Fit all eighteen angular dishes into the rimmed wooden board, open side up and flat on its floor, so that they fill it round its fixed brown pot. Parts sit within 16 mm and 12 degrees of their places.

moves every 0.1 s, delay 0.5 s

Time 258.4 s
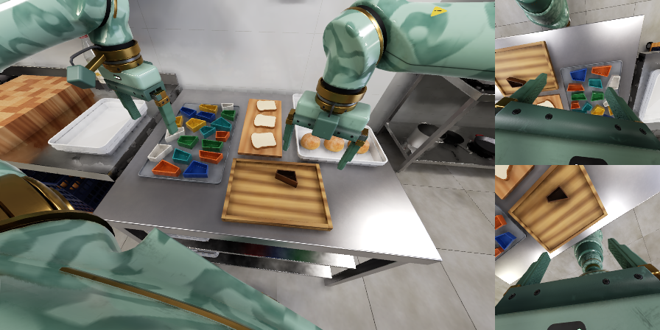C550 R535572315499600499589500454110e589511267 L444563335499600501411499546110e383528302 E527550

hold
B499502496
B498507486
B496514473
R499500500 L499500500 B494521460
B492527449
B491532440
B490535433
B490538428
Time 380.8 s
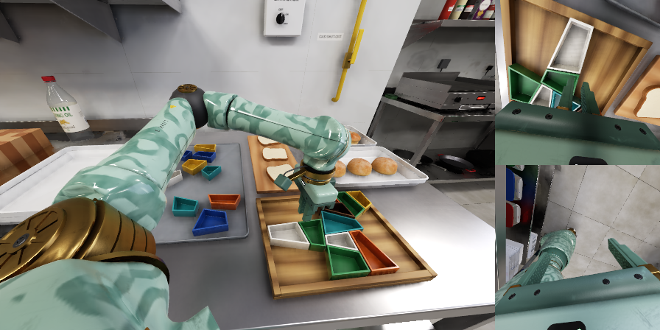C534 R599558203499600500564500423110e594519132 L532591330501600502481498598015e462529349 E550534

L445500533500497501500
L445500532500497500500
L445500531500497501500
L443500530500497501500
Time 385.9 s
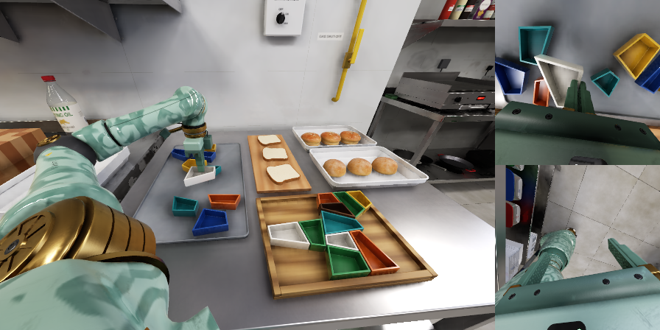C534 R599558203499600500564500423110e594518132 L467587368499600501515500599003e409546332 E550534

L561499476500542499500e554483517
L561499476500542499500
L561499476500542499500
L562499476500542499500
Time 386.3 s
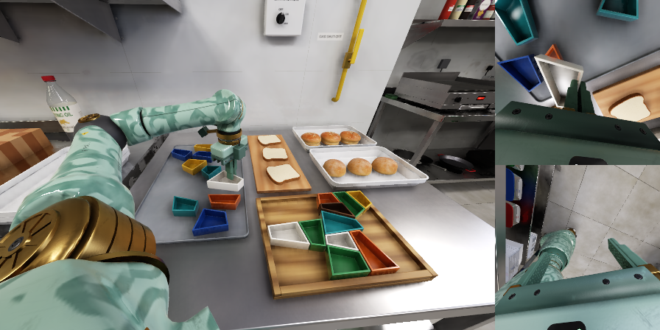C534 R599558203499600500564500423110e594518132 L494587358499600500570500572003e427538343 E550534

L562499476500542499500
L561499476500542499500
L561499477500542499500
L562499477500541499500
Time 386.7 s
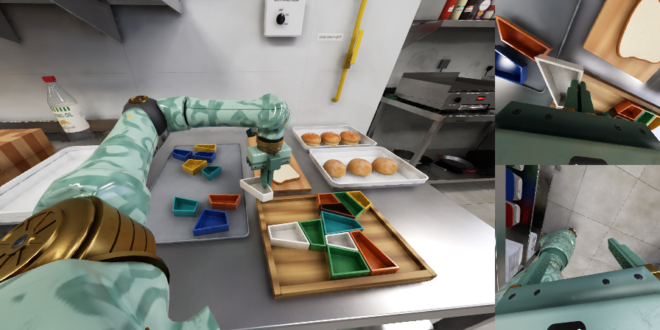C534 R599558203499600500564500423110e594519132 L521587348499600501599501516003e452533349 E550534

L562500476500541498500
L561500476500541498500
L558499478501540499500e557508466
L548499482501533499500e546506467
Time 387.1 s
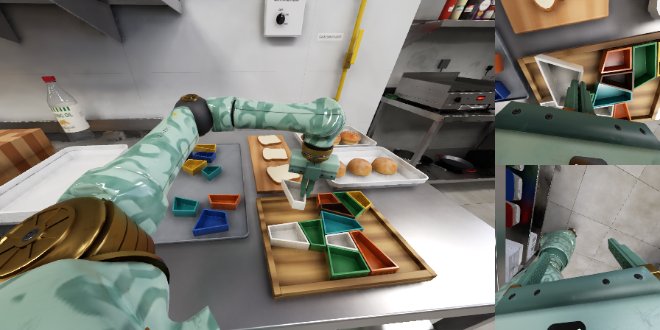C534 R599558203499600500564500423110e594519132 L547587338499600500589501455003e479534347 E550534

L537500485501525498500e534506472
L521503492501515498500
L509503497500507499500
L502502499
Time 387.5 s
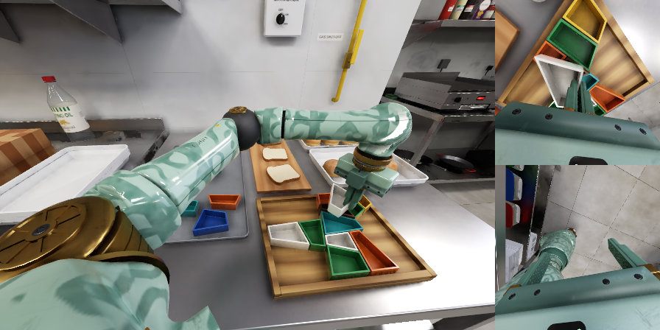C534 R599558203499600500564500423110e594519132 L574587328499600499547500412003e505539335 E550534

hold
L500499500
hold
hold
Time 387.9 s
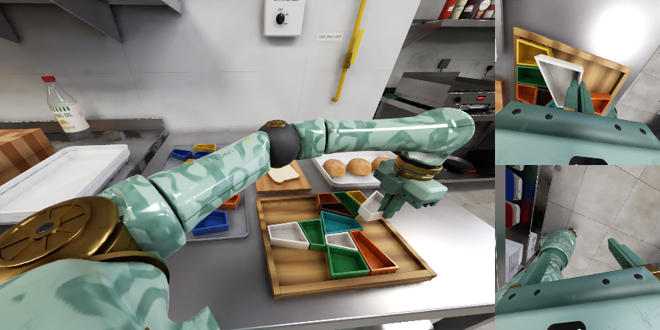C534 R599558203499600500564500423110e594519133 L587588323500600500517500401003e515541326 E550534

hold
L499499500501500500500
hold
hold
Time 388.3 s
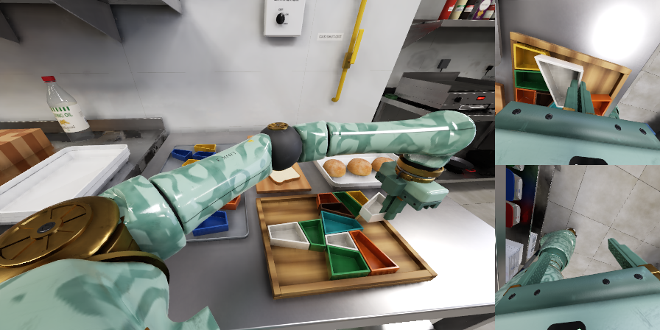C534 R599558203499600500564500423110e594519132 L587589323500600500516500401003e515541326 E550534

hold
hold
L500500499
L500502498501500500500
L500504498
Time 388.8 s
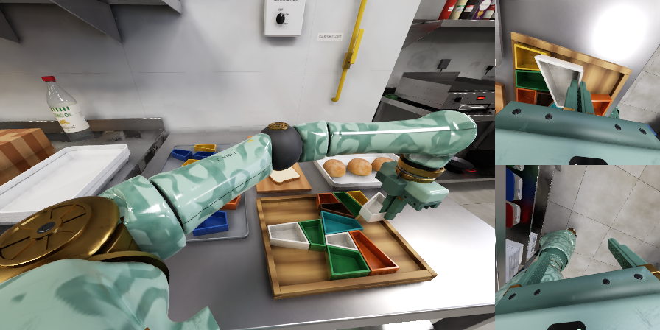C534 R599558203499600500564500423110e594519132 L587589323500600500516500401003e515541326 E550534

L501504498501500501500
L501504498
L500504499501500500500
L499504500
L499504500
L499505499
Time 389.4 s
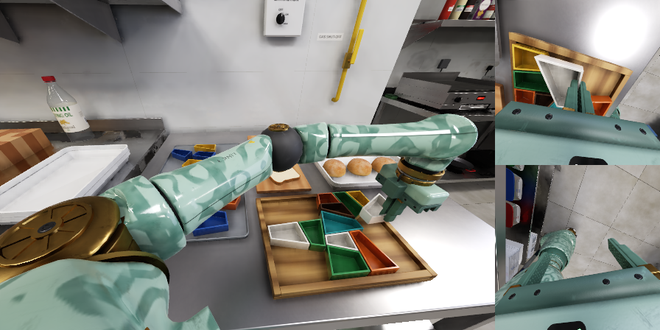C534 R599558203499600500564500423110e594519132 L588590322499600501516501401003e516542325 E550534

L499505499
L499504500
L498504501
L497504501
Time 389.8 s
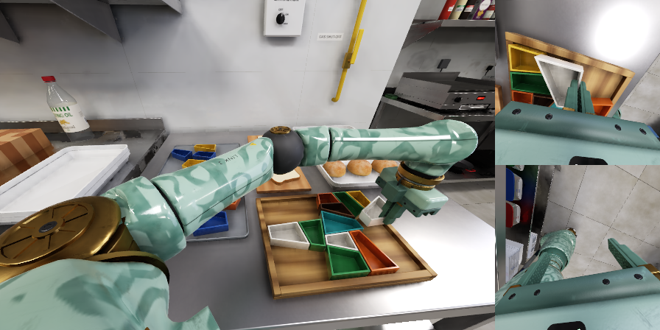C534 R599558203499600500564500423110e594519132 L588593322499600502516502401003e516543325 E550534

L497504501
L498504500
L499504500
L499504500
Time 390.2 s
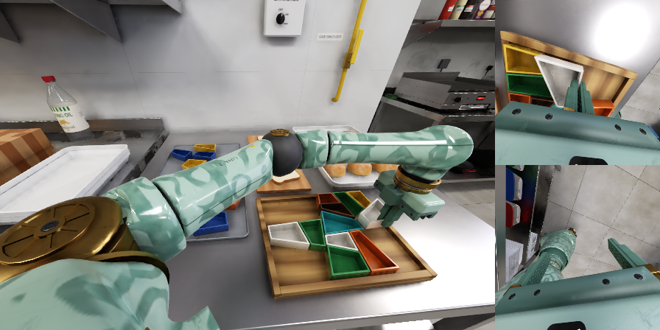C534 R599558203499600500564500423110e594519132 L588595322499600502516502401003e516545326 E550534

L499504500
L499505500
L500505500
L500504500
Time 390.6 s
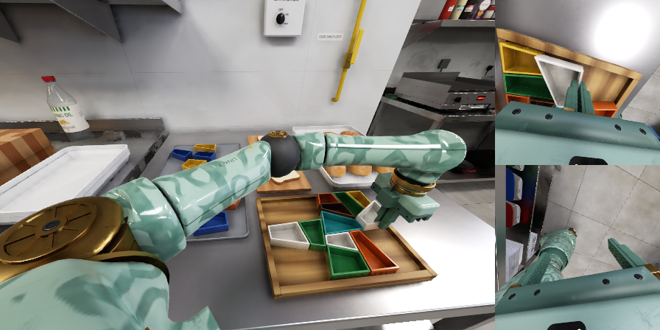C534 R599558203499600500564500423110e594519132 L587597322499600502516502401003e515546327 E550534

L500504499
L500503499
hold
hold
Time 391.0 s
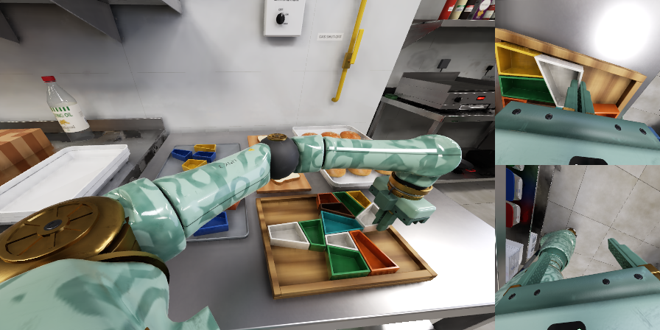C534 R599558203499600500564500423110e594519132 L587600322499600502516502401003e515547327 E550534

L499501500500500500510
L499501500500500500508
hold
hold
L500498500
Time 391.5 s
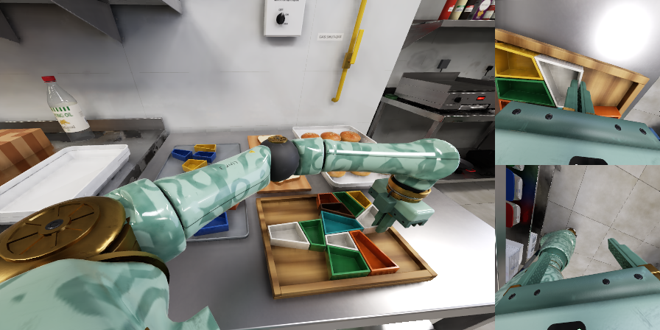C534 R599558203499600500564500423110e594519132 L587601322499600502516502401003e515548326 E550534

L500493500
L498488500500499500500
L491481505500494500500
L481477511500487501504
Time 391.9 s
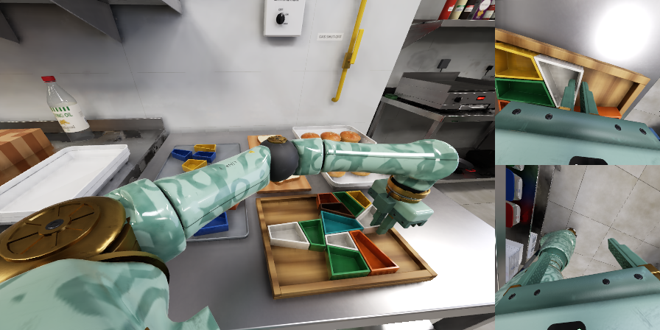C534 R599558203499600500564500423110e594519132 L587601322499600502516502401011e515548327 E550534

L468483519499477502500
L456491527499469502500e462485529
L449497531498463502500e452486531
L445499532498460502500
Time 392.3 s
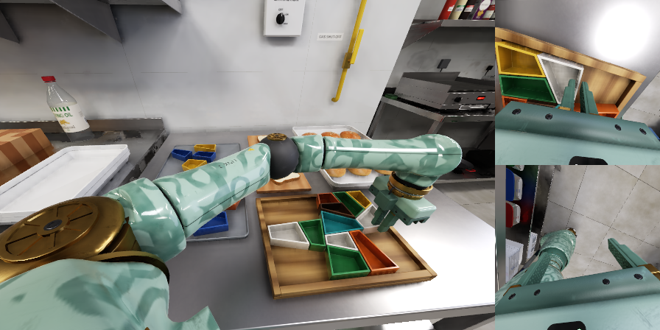C534 R599558203499600500564500423110e594519132 L585596323499600502520502402011e513546328 E550534

L444500533498459502500
L445499534498459502500
L445499534497459502500
L445499533497459501500
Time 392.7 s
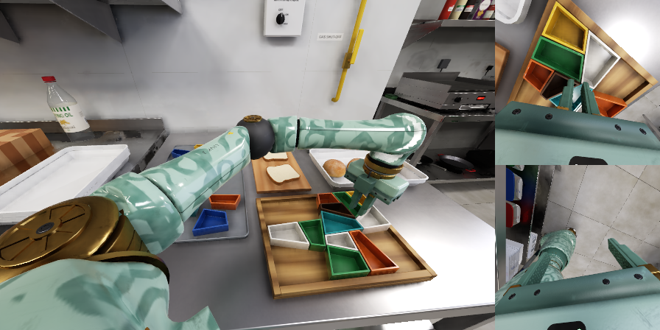C534 R599558203499600500564500423110e594519132 L568592334497600500559502419015e498539340 E550534

L445500533498459501500
L446500533498458501500
L446500534497458500500
L446500534497459500500
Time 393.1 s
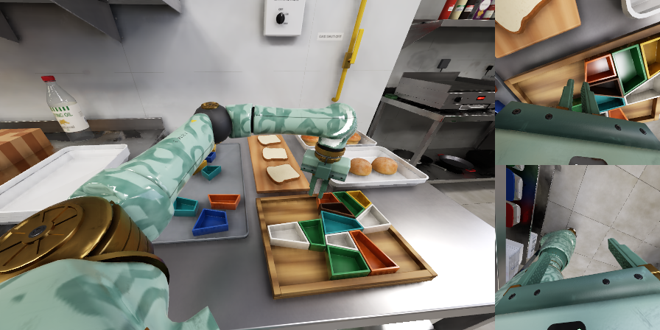C534 R599558203499600500564500423110e594519132 L545591349497600495595501468015e474536348 E550534

L446500534498460500500
L447499535499460499500e457502489
L447500535499459499500
L447500535499459499500
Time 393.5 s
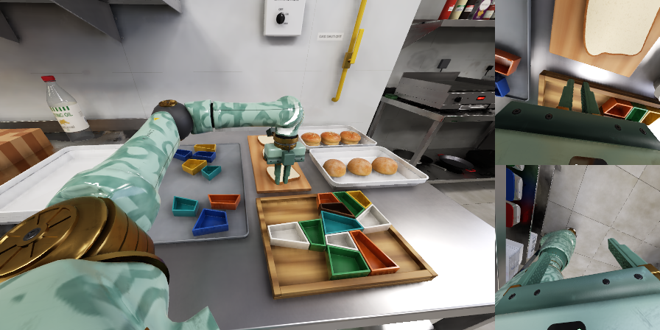C534 R599558203499600500564500423110e594519132 L521591363502600491595501530015e450537349 E550534

L447500535499460499500
L447499535500460499500
L447499535500460499500
L447499536500460498500
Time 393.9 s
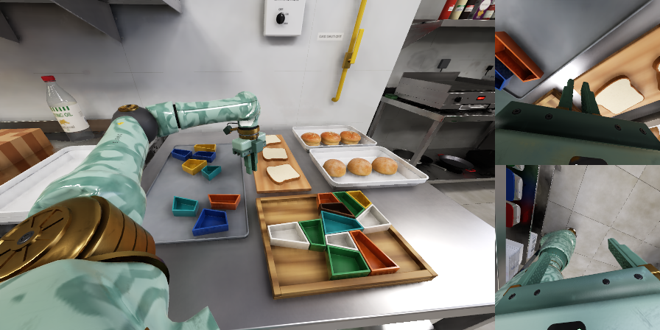C534 R599558203499600500564500423110e594519132 L498591378509599492560500580015e431538345 E550534

L446500536501460498500
L446500536502460499500
L446499536502459499500
L447499536502459499500
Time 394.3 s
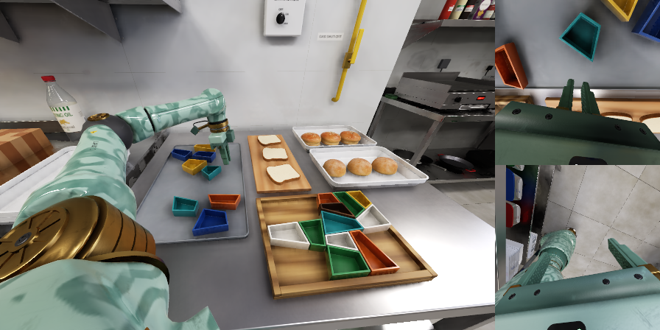C534 R599558203499600500564500423110e594519132 L475591394515599499503501600015e420542339 E550534

L452499533501460500500
L460500527501462500500
L474500518502469500500
L486501510502477501500
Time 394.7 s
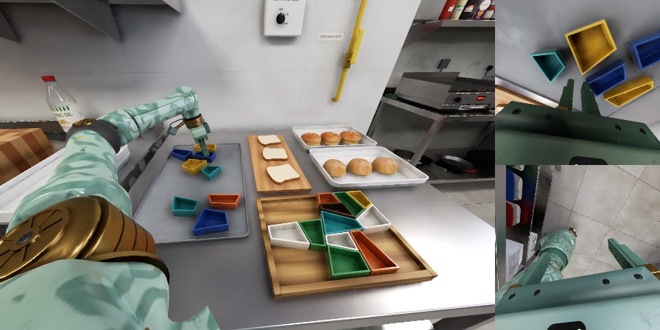C534 R599558203499600500564500423110e594519132 L451591409515598509444501583015e416543337 E550534

L494504504501487501500
L499506502501494501500
L500505500
L500501500500500500500
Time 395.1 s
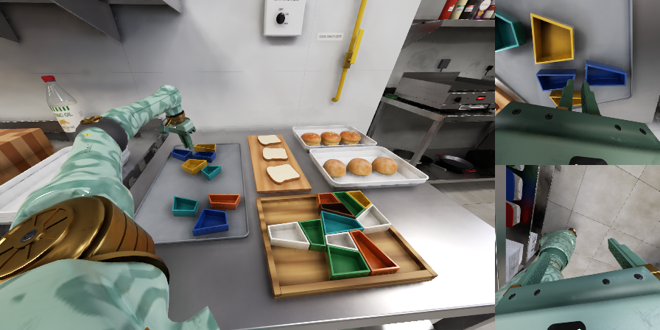C534 R599558203499600500564500423110e594519132 L434592420509598517409501541015e419542339 E550534

hold
hold
hold
L500505499
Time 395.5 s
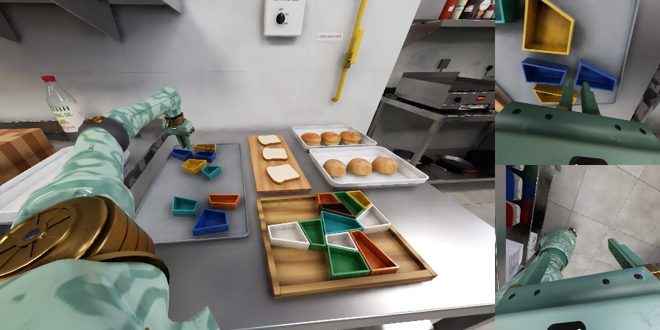C534 R599558203499600500564500423110e594519132 L432594422505598519404500528015e419542339 E550534

L501510499
L501514499
L501516499500501501500
L500515499
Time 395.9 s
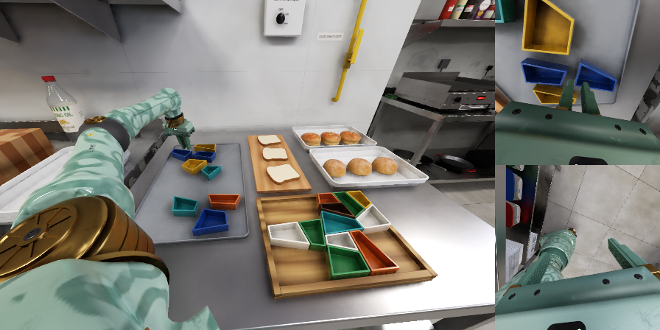C534 R599558203499600500564500423110e594519132 L432594422506598519404500528015e420542339 E550534

L499512500500500500500
L499507500
L500503499
hold
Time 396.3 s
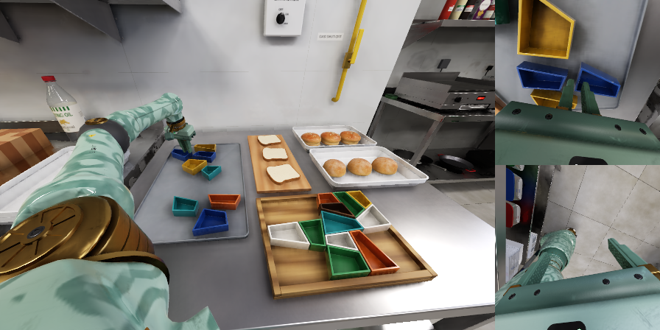C534 R599558203499600500564500423110e594519132 L433600421505598519404499529015e419543339 E550534

L500500500500500500485
hold
hold
hold
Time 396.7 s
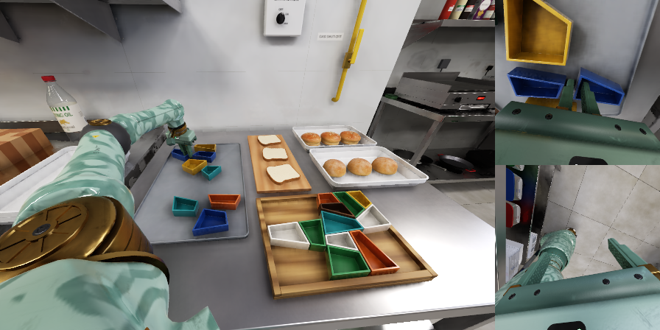C534 R599558203499600500564500423110e594519132 L432603421505598519404499529015e420544339 E550534

L500499500
L500494500
L500486499
L503474497
L509466493
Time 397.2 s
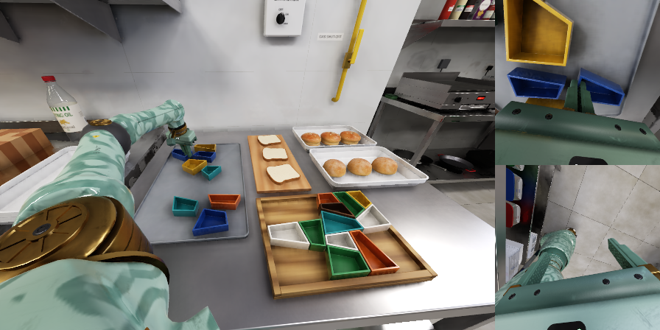C534 R599558203499600500564500423110e594519132 L432603422505598519404499529003e420544339 E550534

L522468485500499500500
L535475477500497500500
L546486470499497500500
L553495465499497500500
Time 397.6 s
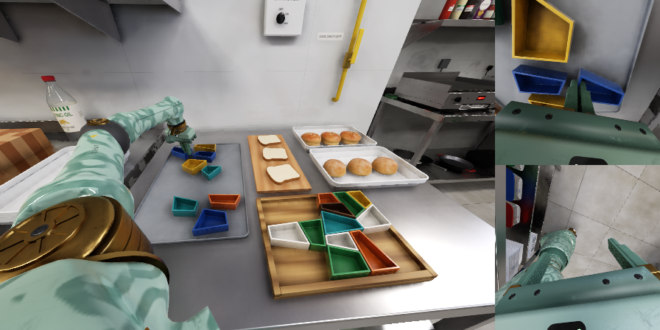C534 R599558203499600500564500423110e594519132 L433598421505598519404500529003e419543339 E550534

L556499463499497499500
L556500462499496499500
L556500462499496499500
L556500463499497500500
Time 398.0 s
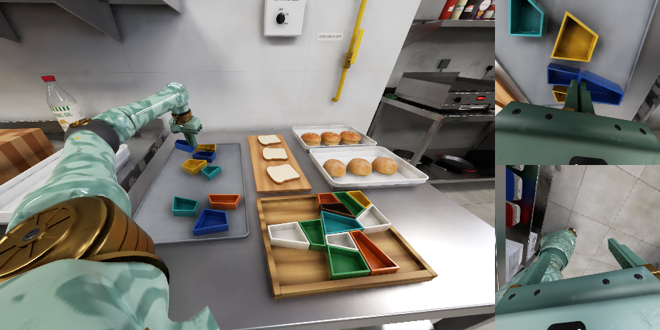C534 R599558203499600500564500423110e594519132 L447587412504598520403499526003e414543336 E550534

L556500463499497500500
L556500462499496500500e526493515
L556500462499496499500e531489516
L556499463499497500500
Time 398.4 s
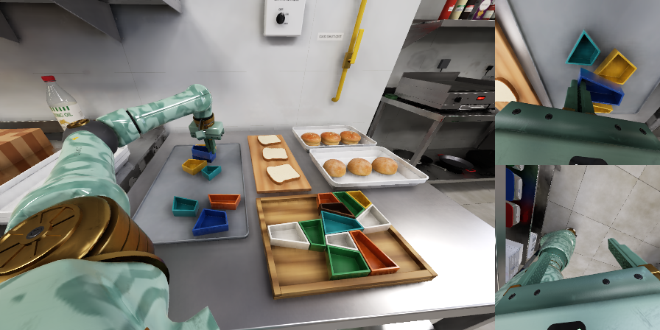C534 R599558203499600500564500423110e594519132 L471587397503598520402499520003e416543337 E550534

L556500463499497500500
L556500463500496500500
L554500463500496500500
L554499463500497499500
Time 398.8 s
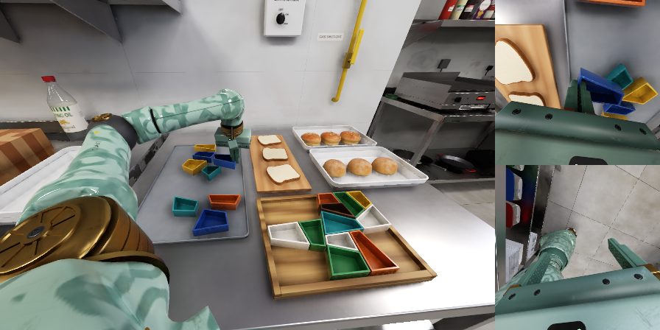C534 R599558203499600500564500423110e594519132 L495587381502598520401500514003e427540343 E550534

L555500463500497499500
L555500464500496500500
L555499464500496500500
L555499464500497499500
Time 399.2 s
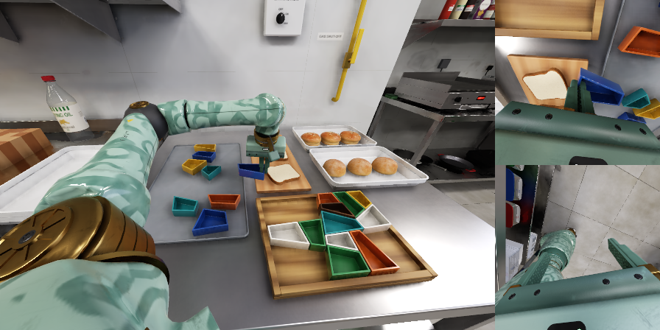C534 R599558203499600500564500423110e594518132 L520587365501598520400499508003e447535349 E550534

L555499464500497499500
L555499463500496499500
L556499464500496499500
L556499464500497499500
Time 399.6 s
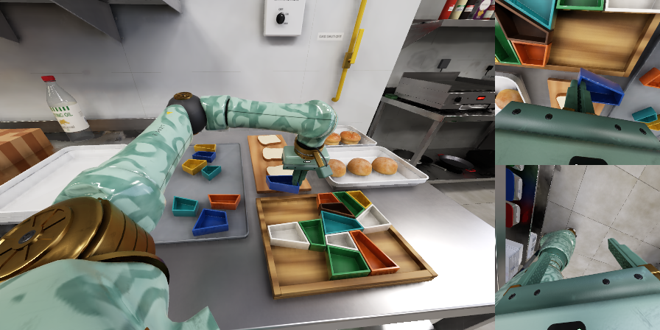C534 R599558203499600500564500423110e594518132 L544587349499598520400499502003e472531348 E550534

L555499464500497499500
L553499465500497499500
L544500471500497499500
L533501478
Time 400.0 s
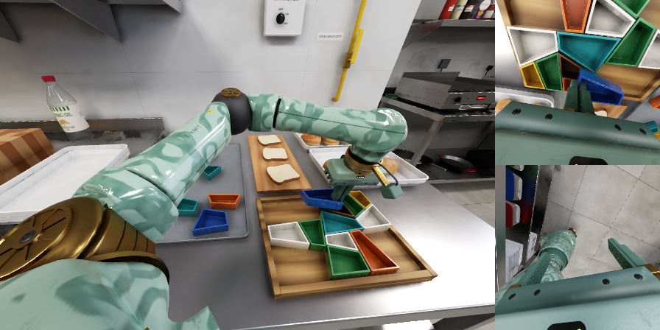C534 R599558203499600500564500423110e594518132 L568587333498598520400499497003e498528338 E550534

L520502488
L508503496501500499500
L502501500
L500500500
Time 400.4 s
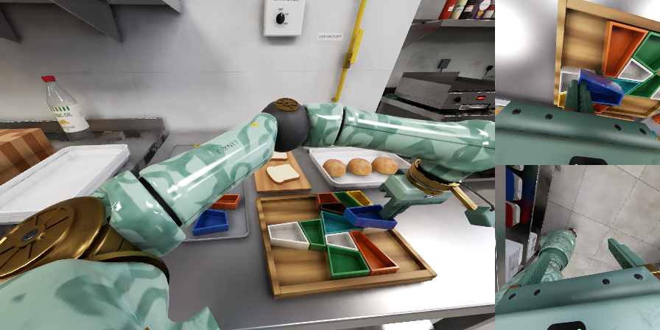C534 R599558203499600500564500423110e594518133 L590587319497598519400499491003e520530319 E550534

hold
hold
hold
hold
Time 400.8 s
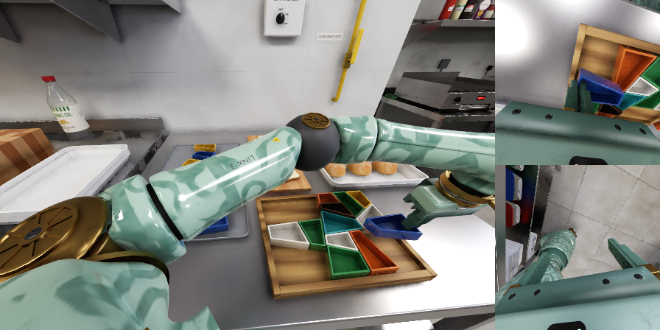C534 R599558203499600500564500423110e594519132 L596588315498598520400500491003e525532313 E550534

hold
L499499501
hold
hold
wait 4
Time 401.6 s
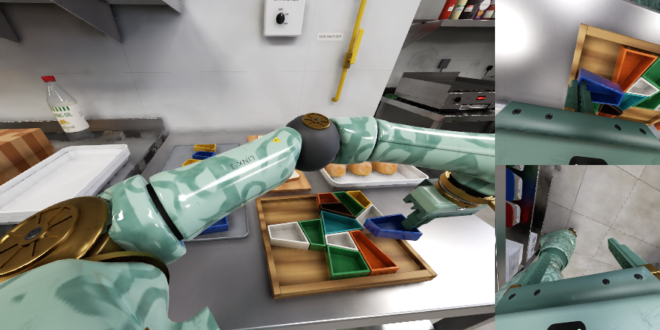C534 R599558203499600500564500423110e594519132 L596588316498598520400500491003e524532313 E550534

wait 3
L501501499499499501500
L501503499
L501505499500500501500
L501505500
L501504499500500501500
L501504499500499501500
L500504500
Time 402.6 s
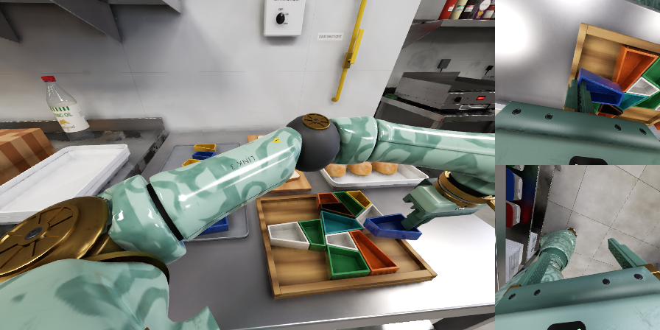C534 R599558203499600500564500423110e594519132 L596589315497598519401499490003e525533312 E550534

L499504500
L499504500
L498504500
L497504500
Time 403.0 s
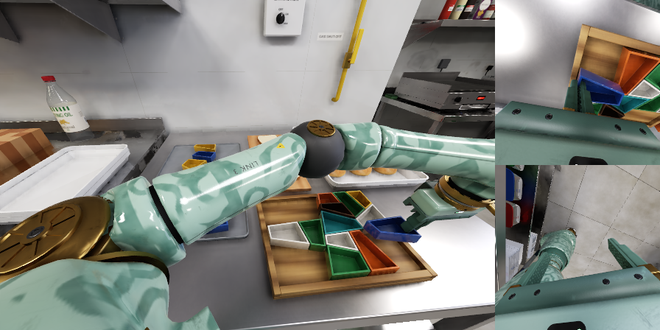C534 R599558203499600500564500423110e594519132 L597591315496598519401498490003e527535310 E550534

L497504501500500501500
L497504501
L498504500
L499503500
